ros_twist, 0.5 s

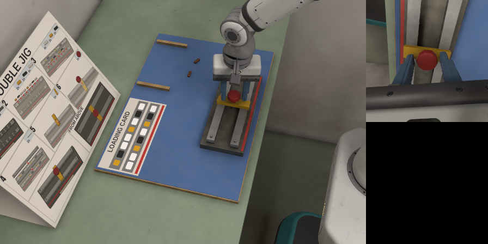R 448 -77 81, 1 0 -100, 96 29 1, 42. Camera 269 738 991, 23 -59 -77, -94 -33 -3

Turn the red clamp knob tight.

twist: {linear: {x: 0.000, y: 0.000, z: -0.001}, angular: {x: -0.02, y: 0.00, z: 1.30}}
gripper: {position: 0.042}
